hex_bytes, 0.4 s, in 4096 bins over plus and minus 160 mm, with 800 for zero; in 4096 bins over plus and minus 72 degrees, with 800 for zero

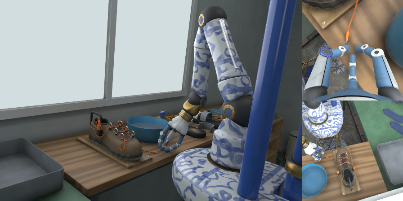R 92 411 1024, -49 87 -10, 27 25 93, 19, tips 0 -18 147, 15 9 146, -15 8 146. Base. Camera 431, 2 20 98, 100 -9 0

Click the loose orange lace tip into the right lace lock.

8617C77417D979052BDA8800800800800800800800800800800800800
